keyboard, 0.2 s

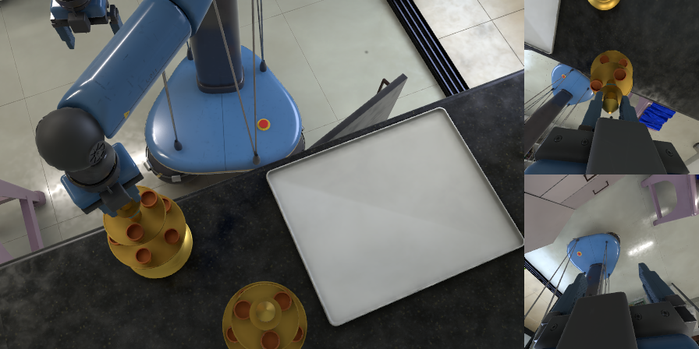R -344 867 646, 0 100 0, -100 0 -8, 94. L -222 754 255, 0 100 1, -81 1 -59, 33. Base. Camera 1062, 0 93 37, 100 0 0

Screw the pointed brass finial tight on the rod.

L> q24
